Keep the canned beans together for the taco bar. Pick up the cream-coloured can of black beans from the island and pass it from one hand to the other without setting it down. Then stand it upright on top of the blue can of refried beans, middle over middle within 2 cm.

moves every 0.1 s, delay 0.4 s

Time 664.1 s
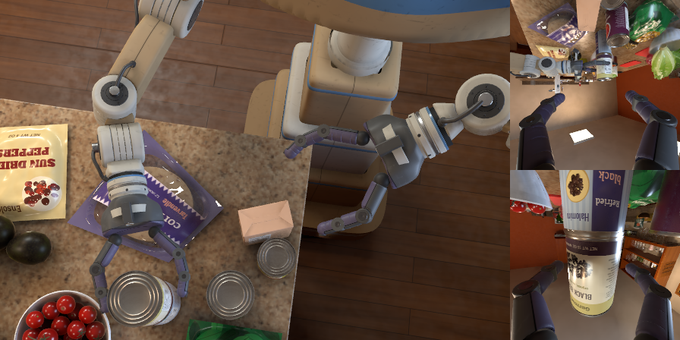C575 R462709257520500402598500520096t500443646i500556647e468709378 L521679290416542467537500407094t500556646i500445647e623683309

R496486530
R495487530
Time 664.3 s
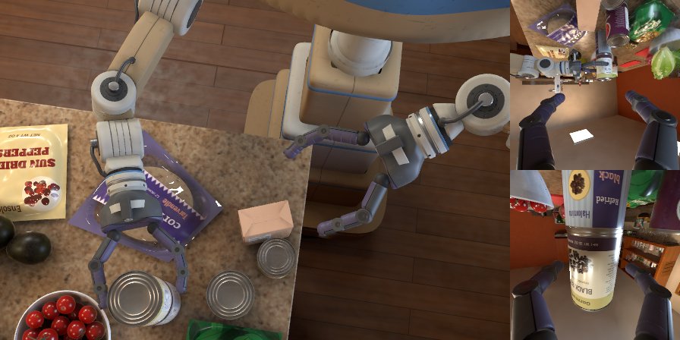C575 R462708259520500402598500520096t500443646i500556647e468710380 L521679290416542467536500407094t500556646i500445647e623683309

R496488527
R497489523
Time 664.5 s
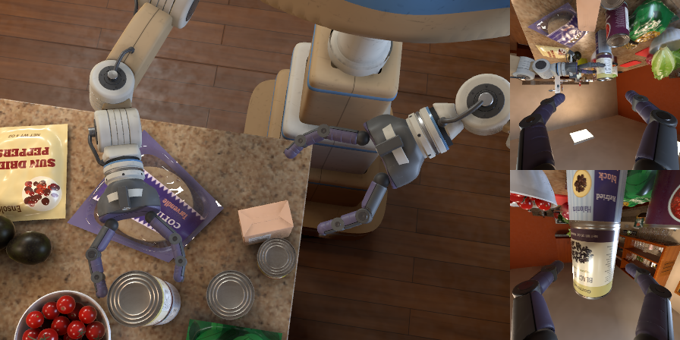C575 R461707264520500402598500520096t500443646i500556647e468710384 L521679290416542467536500407094t500556646i500445647e623683309

R498491517
R499493512
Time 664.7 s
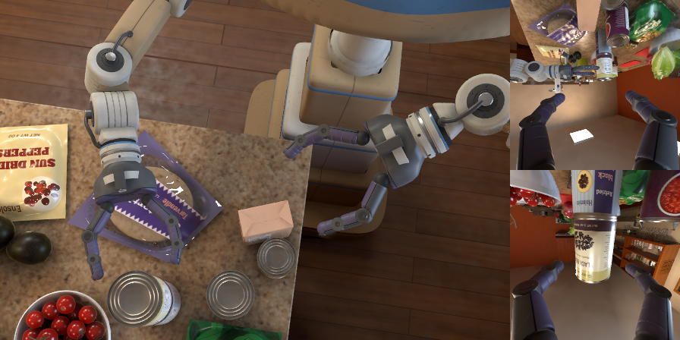C575 R460704270520500402598500520096t500443646i500556647e467710390 L521679290416542467536500407094t500556646i500445647e623683309

R500496507
hold
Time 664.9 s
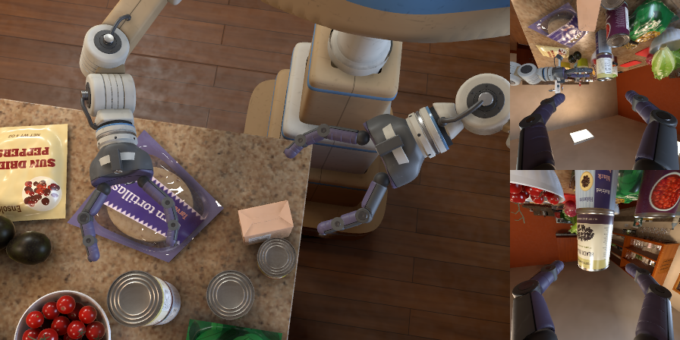C575 R458702276520501402598500520096t500443646i500556647e466709395 L521679290416542467536500407094t500556646i500445647e623683309

hold
hold
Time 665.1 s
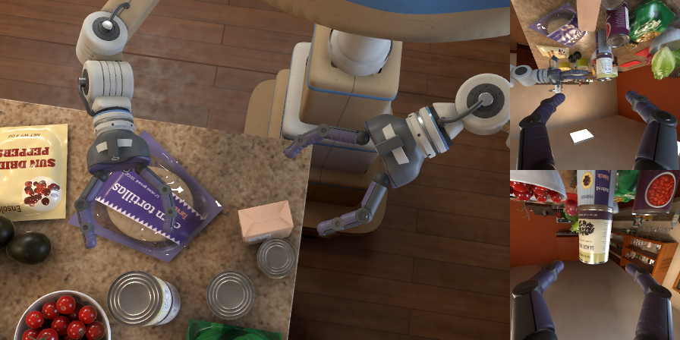C575 R458700280520500402598500520096t500443646i500556647e466709399 L521679290416542467536500407094t500556646i500445647e623683309

hold
hold
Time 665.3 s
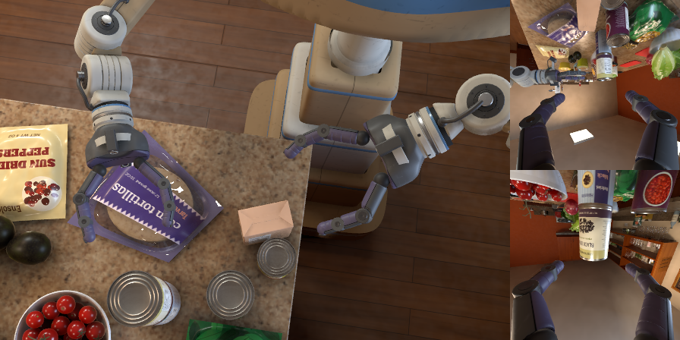C575 R457699281520500402598500520096t500443646i500556647e466708400 L521679290416542467536500407094t500556646i500445647e623683309

R502499501
hold
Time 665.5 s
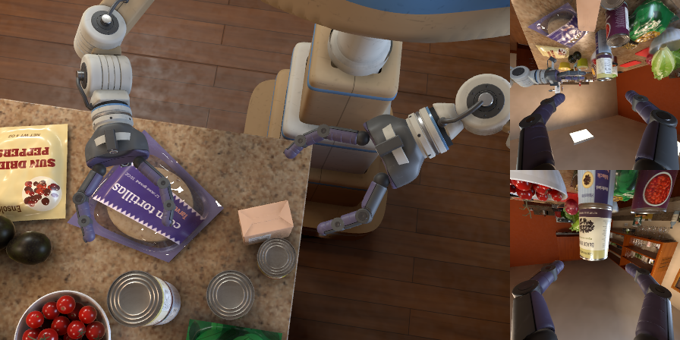C575 R457699281520500402598500520096t500443646i500556647e466708400 L521679290416542467536500407094t500556646i500445647e623683309

R501499501
hold
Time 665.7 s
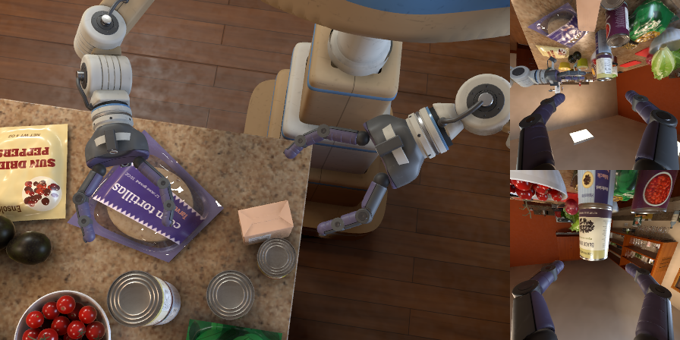C575 R457699281520500402598500520096t500443646i500556647e466708400 L521679290416542467537500407094t500556646i500445647e623683309

hold
hold
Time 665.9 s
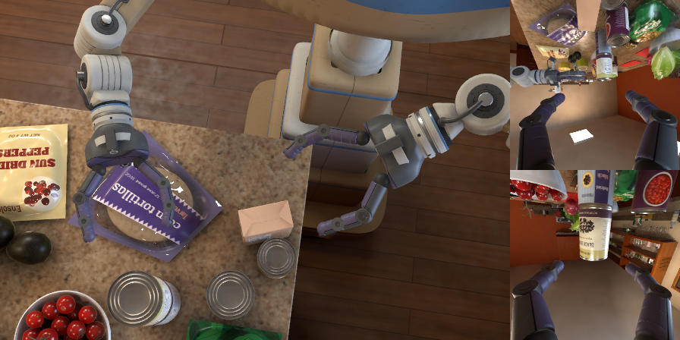C575 R457699281520500402598500520096t500443646i500556647e466708400 L521679290416542467536500407094t500556646i500445647e623683309

hold
